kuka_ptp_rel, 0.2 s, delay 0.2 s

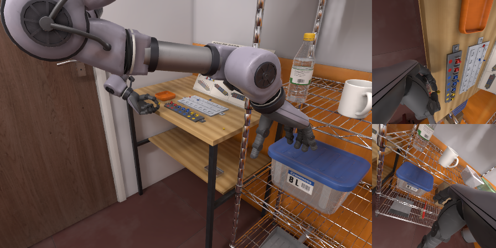R joints -58 0 137 0 -42 0, 167 -271 969, 0 0 -100, 100 0 0, 96, tips 15 -12 123, 26 105 124, 5 106 125, -16 106 122, -40 102 103. L joints -46 36 67 157 -47 18, 94 375 848, 74 -67 4, -18 -14 97, 0, tips 16 -36 109, 21 -52 110, 5 -43 68, -11 -41 61, -27 -39 55. Torso joints 638. Base. Camera -213 -615 1273, 36 81 -45, 91 -41 -1

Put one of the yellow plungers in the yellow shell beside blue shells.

R: PTP_REL {A1 0.07, A2 -0.06, A3 0.00, A4 0.02, A5 -0.06, A6 -0.07}
L: PTP_REL {A1 0.12, A2 -0.15, A3 -0.14, A4 -0.01, A5 -0.30, A6 1.26}
